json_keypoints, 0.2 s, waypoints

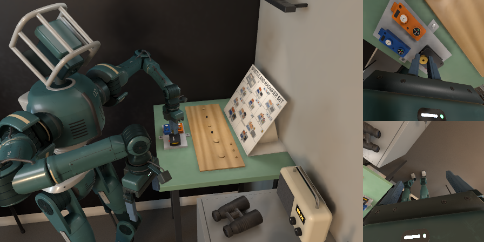R 495 -223 260, 0 0 -100, 0 -100 0, 110. L 269 379 60, 0 0 -100, 89 -46 0, 20. Base. Camera 871 -718 904, -38 75 -54, 90 43 -4
{"right": {"points": [494.7, -222.9, 379.9, 494.8, -157.8, 259.9, 494.8, -287.8, 259.9]}, "left": {"points": [269.2, 379.5, 179.8, 287.1, 370.2, 59.8, 251.8, 388.6, 59.7]}, "base": [0.0, 0.0, 0.000]}

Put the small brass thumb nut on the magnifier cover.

{"left": {"points": [268.9, 379.8, 173.9, 285.2, 371.3, 53.9, 252.8, 388.2, 53.8]}, "base": [-0.7, 0.7, 0.001]}
